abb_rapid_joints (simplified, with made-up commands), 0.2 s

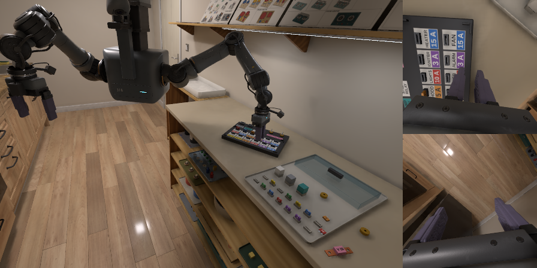R joints 136 5 -132 70 -74 55 145, 566 -113 279, 0 0 -100, 0 100 0, 94. L joints 32 129 -65 107 -51 19 -39, 189 699 86, 7 10 -99, 83 -55 0, 22. Torso joints 600. Base. Camera 1123 503 572, -88 -9 -47, -13 99 5
T_ROB_R: MoveAbsJ [135.9,5.1,-132.3,70.3,-74.5,54.6,144.9], v10, fine, tool0;
T_ROB_R: g_MoveTo 94.0;
T_ROB_L: MoveAbsJ [32.1,129.5,-64.7,106.9,-51.4,19.1,-38.8], v10, fine, tool0;
T_ROB_L: g_MoveTo 22.3;
Set_torso [600.1];
Set_base [0.0,0.0,0.0];

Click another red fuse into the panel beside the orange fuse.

T_ROB_L: MoveAbsJ [27.8,124.4,-56.9,103.0,-53.0,17.0,-39.0], v300, fine, tool0;
